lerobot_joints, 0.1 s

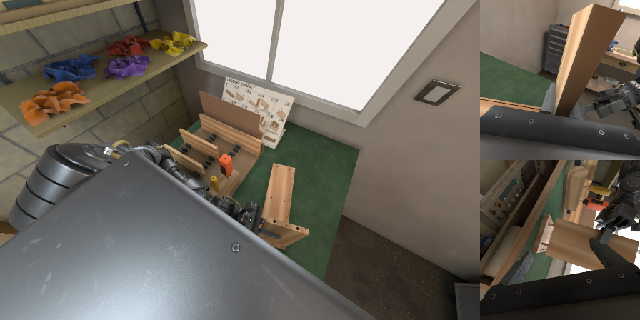R joints -20 37 -79 109 40 14 -114, 178 -72 81, 72 67 -18, -19 45 87, 110. L joints 29 42 -102 127 18 -15 23, 268 -5 178, 28 -92 -26, -96 -29 0, 15. Torso joints 877. Base. Head 34 55. Camera 110 40 762, 47 32 -82, 56 -83 0
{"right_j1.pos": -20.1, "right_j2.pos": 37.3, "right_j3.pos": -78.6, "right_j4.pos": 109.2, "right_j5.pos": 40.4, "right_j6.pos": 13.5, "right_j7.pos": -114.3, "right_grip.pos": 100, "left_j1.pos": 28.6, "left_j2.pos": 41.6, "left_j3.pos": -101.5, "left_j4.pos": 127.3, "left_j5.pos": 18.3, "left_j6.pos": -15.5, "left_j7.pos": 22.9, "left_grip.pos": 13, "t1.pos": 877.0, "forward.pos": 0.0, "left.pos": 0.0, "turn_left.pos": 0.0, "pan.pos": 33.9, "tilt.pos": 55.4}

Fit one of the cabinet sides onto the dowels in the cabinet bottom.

{"right_j1.pos": -20.1, "right_j2.pos": 37.3, "right_j3.pos": -78.6, "right_j4.pos": 109.2, "right_j5.pos": 40.4, "right_j6.pos": 13.5, "right_j7.pos": -114.3, "right_grip.pos": 100, "left_j1.pos": 28.2, "left_j2.pos": 41.4, "left_j3.pos": -101.5, "left_j4.pos": 126.3, "left_j5.pos": 18.5, "left_j6.pos": -14.7, "left_j7.pos": 22.7, "left_grip.pos": 0, "t1.pos": 877.1, "forward.pos": 0.1, "left.pos": 0.0, "turn_left.pos": 0.0, "pan.pos": 33.8, "tilt.pos": 55.4}
